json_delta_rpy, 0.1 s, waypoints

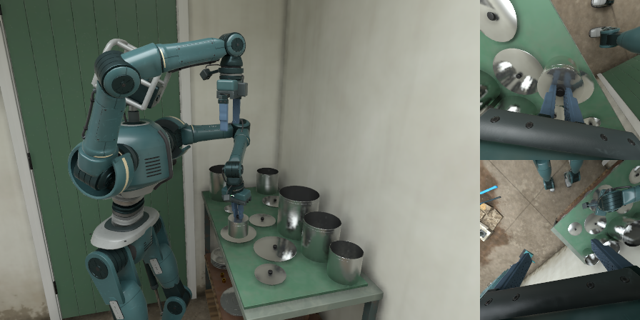R 407 -89 1385, 0 0 -100, 0 100 0, 110. L 374 148 966, 7 16 -98, -95 32 -1, 15. Base. Camera 646 -897 1536, -24 92 -30, 97 26 2

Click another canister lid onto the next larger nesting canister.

{"right": {"position": {"x": -0.1, "y": 0.1, "z": -0.3}}, "left": {"position": {"x": -15.2, "y": 76.6, "z": 21.3}, "rotation": {"roll": 0.4, "pitch": 0.0, "yaw": -6.8}, "grip": 0.00}}
